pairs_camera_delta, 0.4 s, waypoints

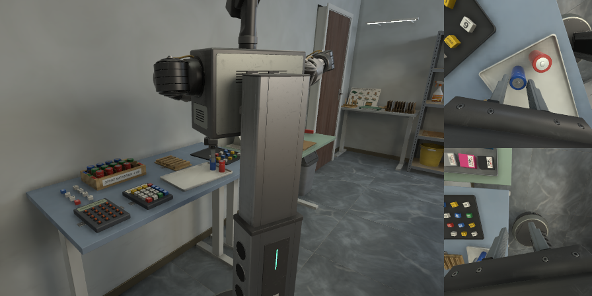R 280 -117 1487, -1 96 29, 91 13 -38, 42. L -49 55 1435, -1 95 30, 7 30 -95, 37. Base. Camera 545, 1 -96 -30

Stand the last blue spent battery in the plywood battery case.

R: position x=+0 y=+0 z=+0 | L: position x=+0 y=-6 z=-2 grip=-17 | base forward=+0 left=+0 turn_left=+0.0
